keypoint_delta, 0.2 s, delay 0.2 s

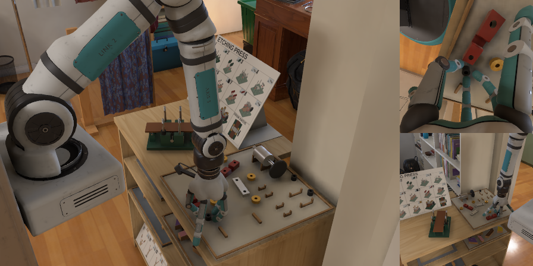R 19 816 819, 0 100 0, 100 0 3, 27, tips 0 -22 147, 109 -35 133, 13 17 147, -13 17 147, -113 -37 129. Base. Camera 842, 0 55 83, 100 1 0

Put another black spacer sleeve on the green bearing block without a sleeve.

R500500500509499500491499499t500506500i504499496m497496500r503496500l499500499
